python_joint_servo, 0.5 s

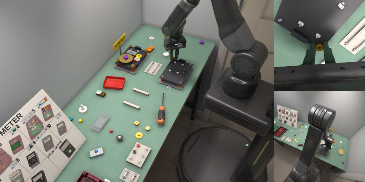R joints -1 43 108 0 29 -140, 447 -60 58, 0 0 -100, 63 78 0, 18. Torso joints 492. Base. Camera -84 889 947, 45 -51 -73, -79 -61 -5
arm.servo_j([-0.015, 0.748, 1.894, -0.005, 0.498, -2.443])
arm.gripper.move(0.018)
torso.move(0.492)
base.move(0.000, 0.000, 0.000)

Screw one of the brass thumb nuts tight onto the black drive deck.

arm.servo_j([-0.014, 0.748, 1.888, 0.001, 0.506, -1.351])
arm.gripper.move(0.012)
